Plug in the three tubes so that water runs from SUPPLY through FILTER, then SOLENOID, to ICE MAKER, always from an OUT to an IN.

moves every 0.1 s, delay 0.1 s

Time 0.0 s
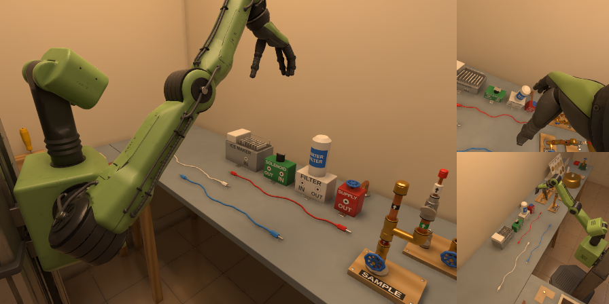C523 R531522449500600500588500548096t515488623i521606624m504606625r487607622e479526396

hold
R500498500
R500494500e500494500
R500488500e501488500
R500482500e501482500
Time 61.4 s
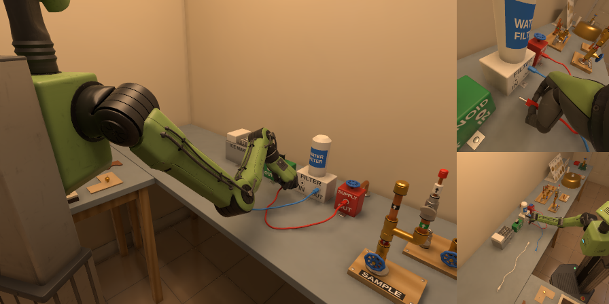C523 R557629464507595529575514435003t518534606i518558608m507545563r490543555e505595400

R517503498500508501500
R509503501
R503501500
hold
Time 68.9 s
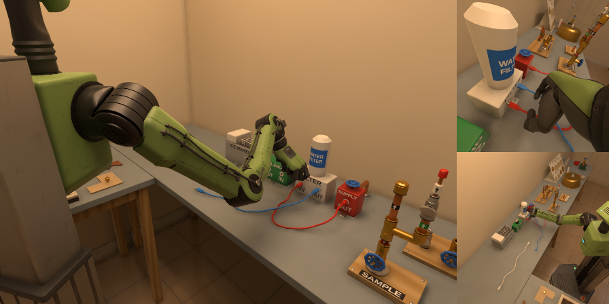C523 R561616461512596527568512428014t517526606i517568608m506543574r490541566e509591401

R508522506506503498500t500507498i501493497m500500498r500500498
R510528508506503499500t500503499i500497499m500501500r500500499
R509529510505501500500t501507498i501494498m500500498r500500498
R506524509503500501500t500497501i499503502m500500501r500500501
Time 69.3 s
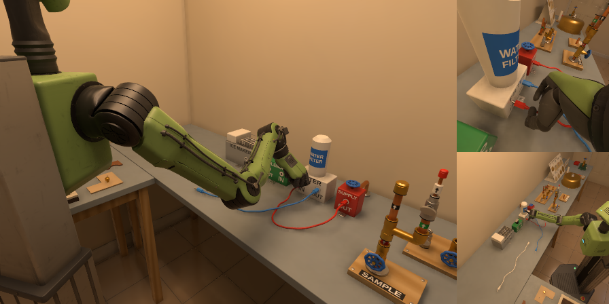C523 R565627464515593534566516426006t517532605i518563606m507544573r490541565e507593402

R503517506502499501500
R501508503
hold
hold
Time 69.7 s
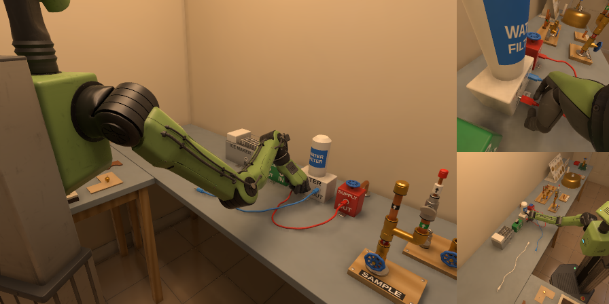C523 R565631466514592536566518427011t517528606i517566608m507543574r490541566e506594403

Rt500504500i500496500
Ri501495500
Rt500504500i501495500
Ri501495500
Rt500502500i500495500
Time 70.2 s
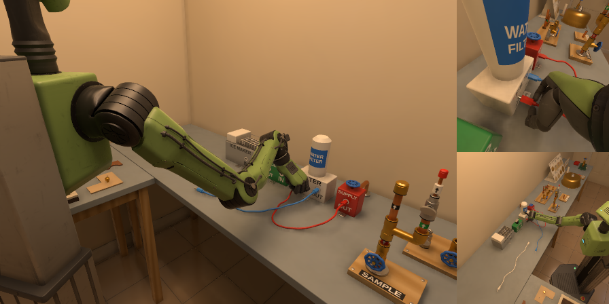C523 R565631466514592536566518427004t517532606i518561608m507543574r490541566e506594403

Rt500502500i500500499
Rt500503500i500501499
Rt500503500
Rt500503500
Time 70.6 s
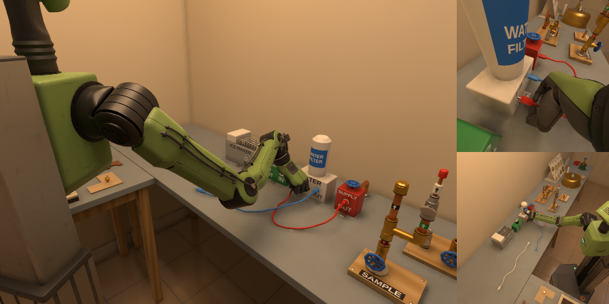C523 R565631466514592536566518427001t517536606i518561608m507543574r490541566e506594403

Rt500501500
Rt501508495i501491495m500500499r500500499
Rt502514491i503484491m500500497r500500497
Ri503486492
R502499501t502514492i503485492m500500497r500500497
R503499502m500500497r500500497
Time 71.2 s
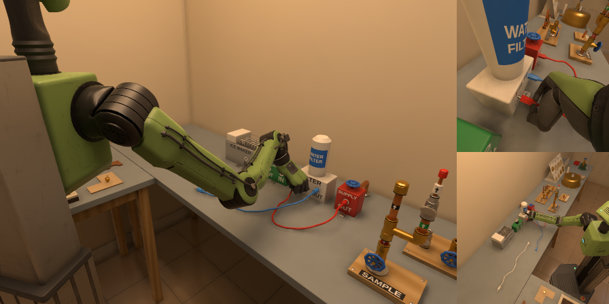C523 R565631466514592536566518427000t517538605i518559607m507543571r490541563e506594403

Rt502515491i503484491m500500497
R502499503501500500500t503516490i504483490m500500497r500500497
Rt503517489i504482489m500500497
Rt503518488i504482488r500501498
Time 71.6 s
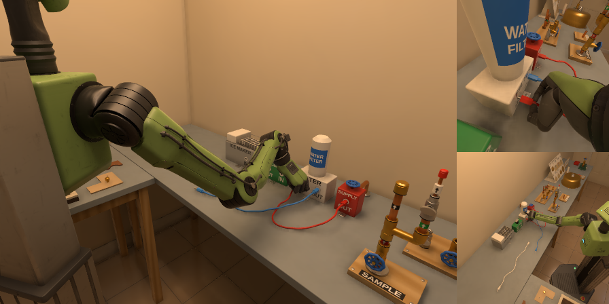C523 R566631466514592536566518427000t517538606i518558608m507543567r490541560e506593403

Rt503519488i504481488m500501498
R503498505t504520487i505481487m500501500
R505497507501500501500i505480486
R506497509t504521486i505479486
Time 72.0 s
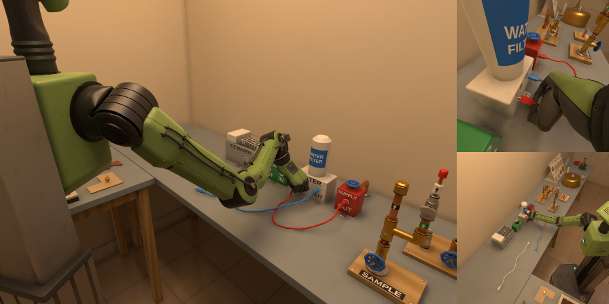C523 R566631466513592536566519427000t516538606i518558608m507544565r490542558e506593403

R508497510
R509497510502499500500t505521485i505478485
R509497510
Rt505522484i505477483
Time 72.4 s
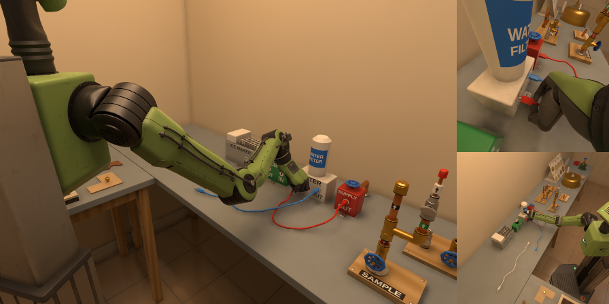C523 R566631467513592537565520426000t516539606i518558608m507544566r490542558e507592406

Rt505523483i505476483
hold
Rt506524482i506475482m500500499
hold
R503498505t506525481i506474481r500501499
R500498502500499499500
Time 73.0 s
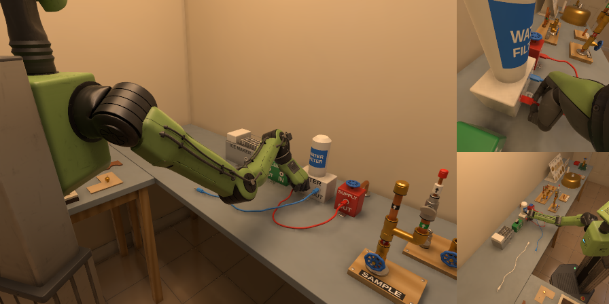C523 R566631467513592536564520426000t516539606i518558608m507544565r490542558e507592406

R499499500t506526479i507473479
R497499499
Rt506526478i507472478
hold
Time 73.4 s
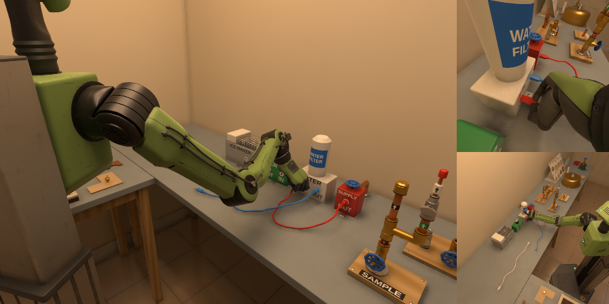C523 R566631467514592536565519427000t517540607i518559609m507544565r490543557e507593404

Rt505527476i507471476m500500499
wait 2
R498498498t503519486i505478484m500500502r500499501
Rt501501495i501494494m500500506r500499505
R498499498t500488500i499507499m499499509
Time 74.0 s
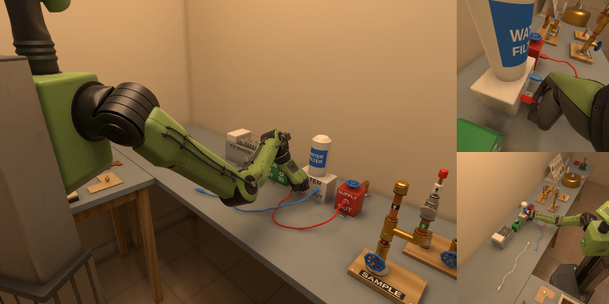C523 R566631467513592536565519427000t517540607i518558609m507544565r490542558e506593404

Rt500485500i499510499m500498505r500499506
Rt499485502i498511500m500499504r500499505
R499499499500500500500t499494501i499505501m500500502
Ri500501500m500501502
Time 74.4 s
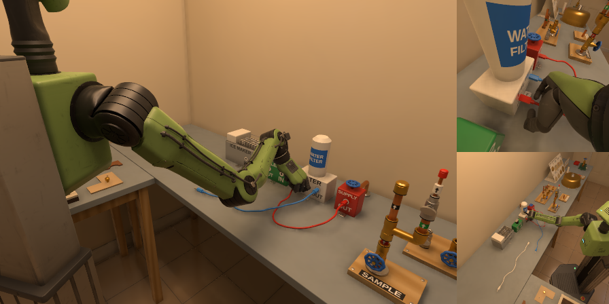C523 R565630467514592536565519427015t517525607i517568607m507543573r490541565e506593404

Rt500502500
Ri500499500
R499498499
R499495497500500499500
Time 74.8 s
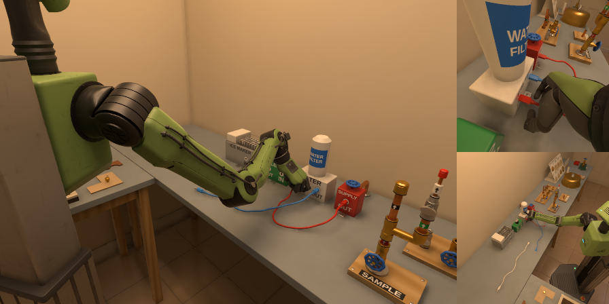C523 R565630467514592536565519427014t517526607i517568608m506543574r490541566e506593404

R498491496499500499500
R495487494499500499500
R492483492499501498500
R489480490498501498500
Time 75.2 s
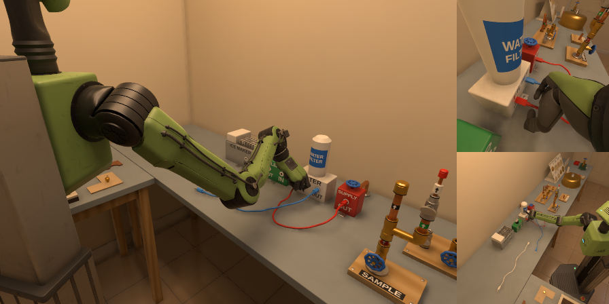C523 R563625464516592535565516426014t517526607i517568608m506543574r490541566e507593401

R486479488498501498500
R486481489498500498500
R487486491499500498500
R492492495
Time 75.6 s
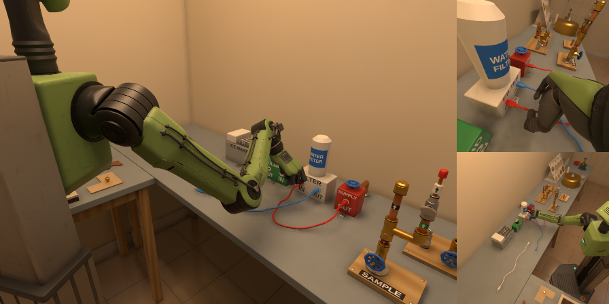C523 R558617460519593533565513425014t517526607i517568608m506543574r490541566e508594397

hold
hold
hold
hold
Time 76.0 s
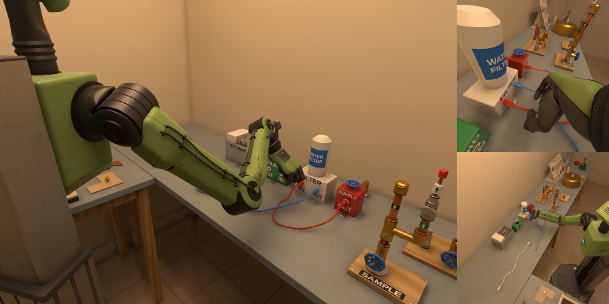C523 R557617459519593532565513425014t517526607i517568608m506543574r490541566e508594397

R495500501497492500500
R489501502495485500500
R482502502494482500500
R478503503495481500500
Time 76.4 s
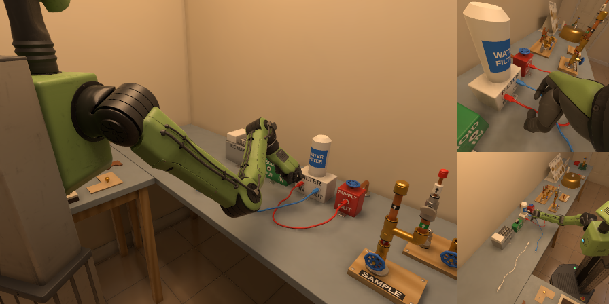C523 R553617460514594530577509437014t517526607i517568608m506543574r490541566e507595394

R474504503495480500500
R471504504496481501500
R470504505496481501500
R468504505497481501500
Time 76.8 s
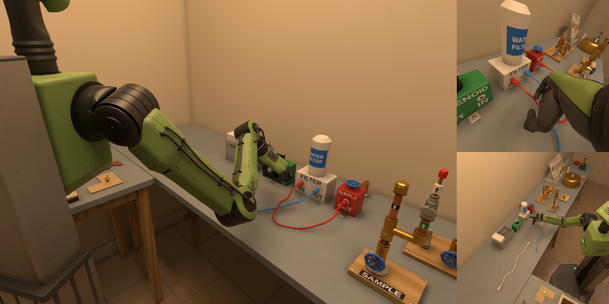C523 R541619461505596526592506461014t517526607i517568608m506543574r490541566e504599390

R467505505497481501500
R466505505498481501500
R465506505498480501500
R465505505499480501500
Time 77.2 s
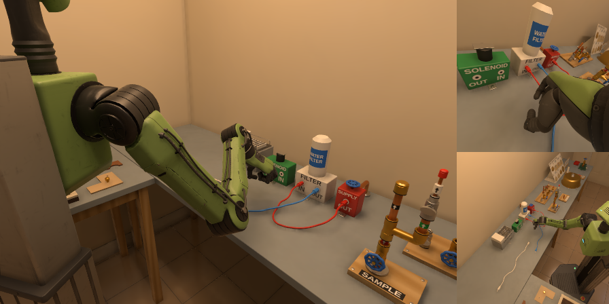C523 R527621463497597523599506488014t517526607i517568608m506543574r490541566e498604387

R465506505499481501500
R464506505500481501500
R463506506500480501500
R463506506501480501500
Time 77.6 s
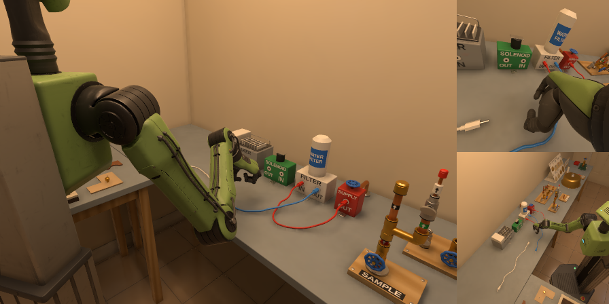C523 R512623464489597521598507516014t517526607i517568608m506543574r490541566e490610384

R464507506501481501500
R463508505502481500500
R463507505502480500500
R464507505503481499500
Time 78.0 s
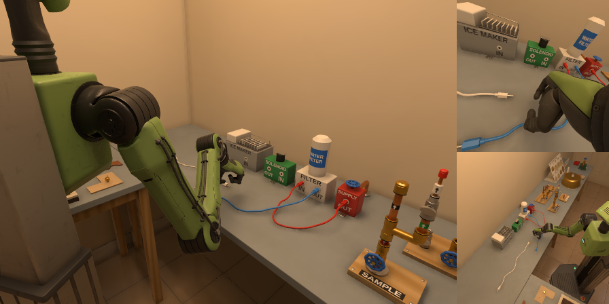C523 R497626466484597519590507544014t517526607i517568608m506543574r490541566e479614381

R465508505503481499500
R467509505504481498500
R472510504504482496500
R479510503504485495500
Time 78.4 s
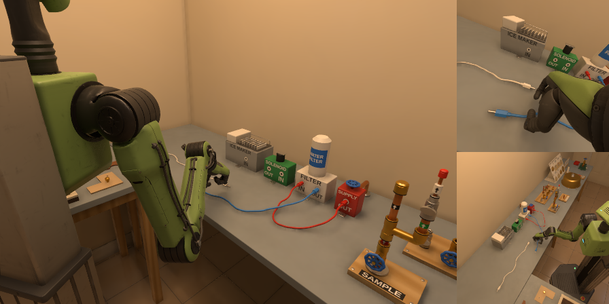C523 R484630468482597519574501567014t517526607i517568608m506543574r490541566e467618377

R488506502503491497500
hold
R499501500
R500500500500500500500
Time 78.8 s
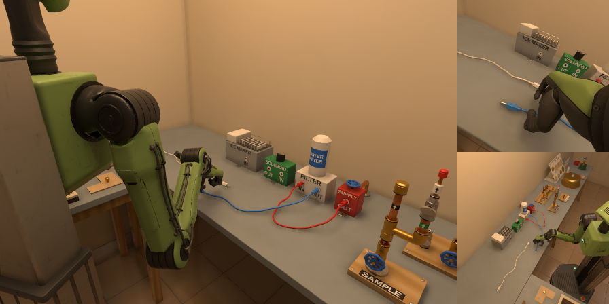C523 R481631469484597520569497572014t517526607i517568608m506543574r490541566e463618375

R498501501500499500500
R492506506499496500500
R486511512498493500500
R483517515498493501500
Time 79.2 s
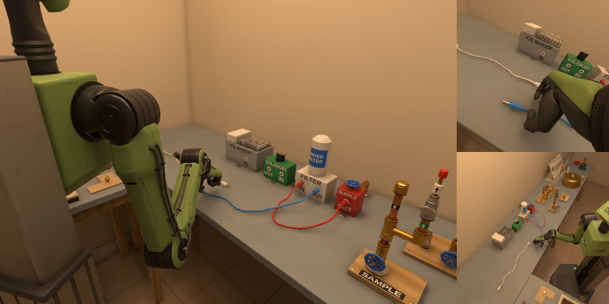C523 R478634471483597518565498576014t517526607i517568608m506543574r490541566e459619378

R484521514499494502500
R489519509
R495515504500499501500
R498508501
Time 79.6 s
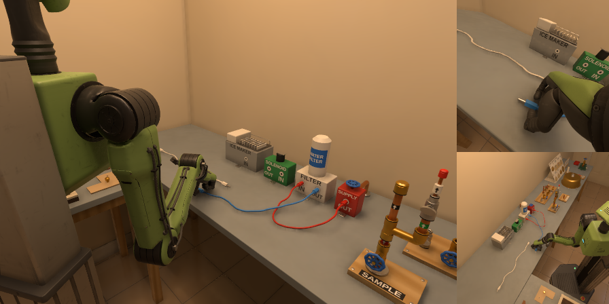C523 R473641475480597516560500580014t517526607i517568608m506543574r490541566e454620380

R499503500
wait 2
Rt501503500i501495500
hold
Ri501495500
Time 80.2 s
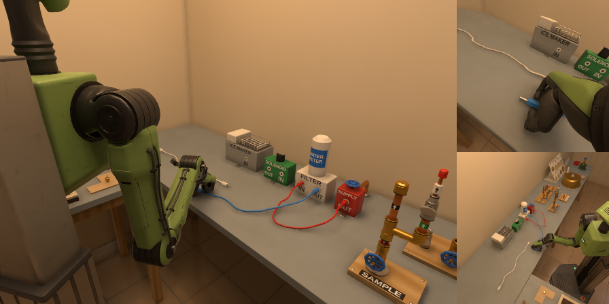C523 R473642475479597516560500580013t517527606i517567608m506543574r490541566e454620380

Rt500503500i500495500
Ri500495500
Rt500503500i500495500
Rt500503500i501495500
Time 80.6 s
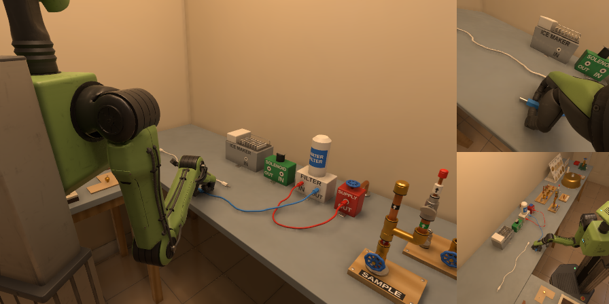C523 R473642475479597516560500580006t517531606i518560608m507543574r490541566e454620380

Rt500502500i500498499
Rt501507497i502493496m500500497r500500497
Rt501513493i502488492
R500500500t501513493i502487492m500500497r500500497
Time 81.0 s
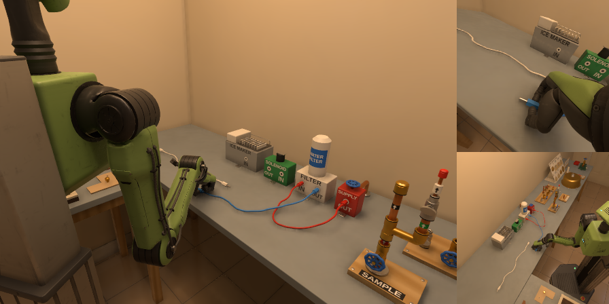C523 R473642475479597516560500580003t518533606i519558607m507544573r490541565e454620380

R500496501t501514493i503486493m500500497r500500497
R500490501t501510496i501490497m500500497r500500497
R500485500t502505498i496495499m500500497r500500497
R500482500m500500497r500500497
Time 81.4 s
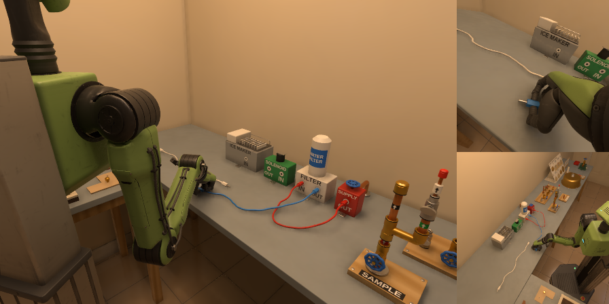C523 R473639476479597516561500580002t517533606i520557607m507544569r490541561e454620381

R500480500t502506496m500500497
R500483500m500500497r500501497
R500491500
Rm500501498
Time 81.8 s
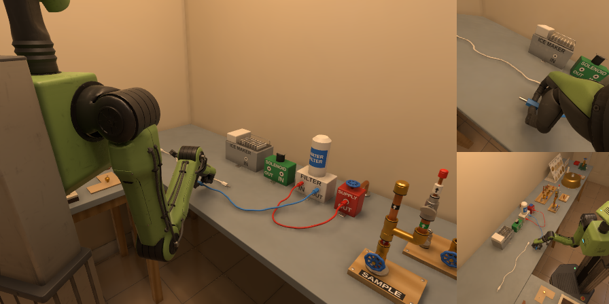C523 R473632476480597516561500579002t518533607i519557608m507544565r490541557e455619384

Rt500506496m500501498r500501499
hold
R504500501499503502500
R512499504497510505500
